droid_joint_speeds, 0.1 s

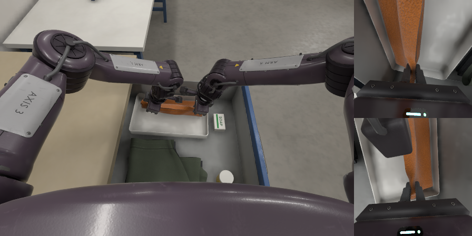R joints 87 24 -123 84 -42 -6 65, 544 -86 78, 22 16 -96, 97 -10 20, 11. L joints 86 1 -129 65 -68 -11 63, 558 125 78, 24 38 -89, -97 15 -19, 12. Torso joints 718. Base. Head 0 60. Camera 124 -1 732, 49 0 -87, 0 -100 0

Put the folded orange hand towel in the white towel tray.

[-0.07, 0.03, -0.03, 0.08, 0.06, -0.11, 0.01, 0.93, -0.06, 0.05, -0.01, 0.15, 0.02, -0.12, 0.11, 0.93, 0.001, 0.000, 0.000, 0.00, 0.00, 0.00]
